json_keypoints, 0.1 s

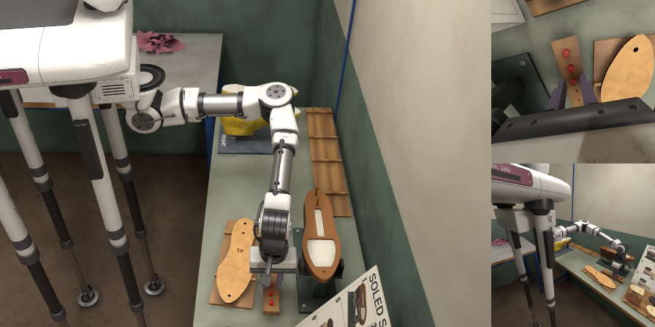R 518 -424 37, 1 0 -100, -98 18 -1, 26. Base. Camera 345 -1068 1041, 12 73 -67, 99 -16 0
{"arm": {"points": [517.0, -423.9, 157.4, 540.8, -427.9, 37.6, 495.1, -419.7, 37.2]}, "base": [0.0, 0.0, 0.000]}

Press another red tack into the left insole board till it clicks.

{"arm": {"points": [517.2, -422.7, 157.6, 528.0, -425.4, 37.7, 507.9, -421.8, 37.6]}}
